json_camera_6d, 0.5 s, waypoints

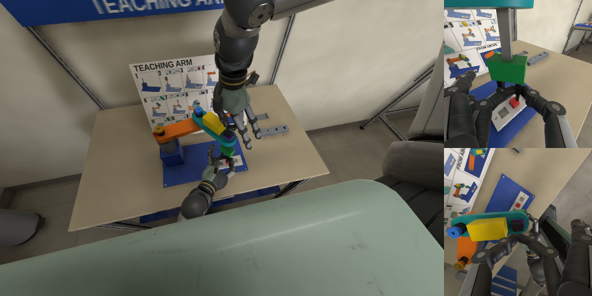R 20 -70 468, -2 51 86, 75 57 -33, 0, tips 0 -9 144, 23 91 138, 0 6 146, -23 91 138. L 23 46 623, 45 -55 70, 87 47 -18, 3, tips 0 12 145, 23 -78 145, 0 -9 146, -23 -83 143. Base. Camera 1487, 0 -51 -86
{"right": {"position": [0.020, -0.070, 0.468], "rotation": [0.661, -0.639, 0.394, 0.750, 0.574, -0.328], "gripper": 0.000, "thumb": [0.000, -0.009, 0.144], "index": [0.023, 0.091, 0.138], "middle": [0.000, 0.006, 0.146], "ring": [-0.023, 0.091, 0.138]}, "left": {"position": [0.023, 0.046, 0.623], "rotation": [0.229, -0.689, -0.688, 0.865, 0.468, -0.181], "gripper": 0.003, "thumb": [0.000, 0.012, 0.145], "index": [0.023, -0.078, 0.145], "middle": [0.000, -0.009, 0.146], "ring": [-0.023, -0.083, 0.143]}, "base": [0.000, 0.000, 0.000]}

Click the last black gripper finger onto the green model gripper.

{"right": {"position": [0.019, -0.070, 0.468], "rotation": [0.661, -0.639, 0.394, 0.750, 0.574, -0.328], "gripper": 0.000, "thumb": [0.000, -0.007, 0.143], "index": [0.023, 0.091, 0.138], "middle": [0.000, 0.001, 0.145], "ring": [-0.023, 0.091, 0.138]}, "left": {"position": [0.027, 0.043, 0.625], "rotation": [0.085, -0.570, -0.817, 0.874, 0.437, -0.213], "gripper": 0.000, "thumb": [0.000, -0.002, 0.139], "index": [0.023, -0.078, 0.145], "middle": [0.000, 0.010, 0.137], "ring": [-0.023, -0.088, 0.139]}, "base": [0.000, 0.000, 0.001]}
